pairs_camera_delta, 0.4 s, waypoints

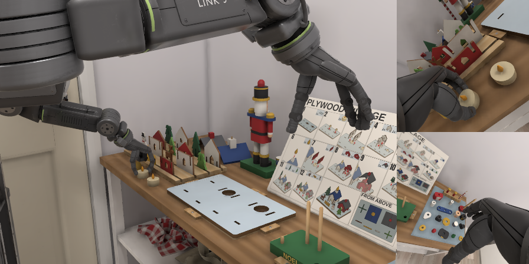R 182 -12 623, 3 96 27, 98 -9 19, 81, tips 13 -10 103, 18 89 104, 3 90 105, -11 90 102, -24 88 86. L -182 126 1416, 3 96 27, -85 17 -51, 32, tips 13 -15 105, 20 -60 105, 5 -60 105, -8 -34 55, -17 -33 49. Base. Camera 1280, -4 -96 -27

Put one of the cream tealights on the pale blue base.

L: position x=-1 y=-19 z=-5 grip=-16 thumb thumb_x=+0 thumb_y=-12 thumb_z=-2 index index_x=-1 index_y=+5 index_z=-1 middle middle_x=+0 middle_y=+5 middle_z=-1 ring ring_x=+0 ring_y=+0 ring_z=-3 little little_x=+0 little_y=+0 little_z=-3 | base forward=+0 left=+0 turn_left=+0.0
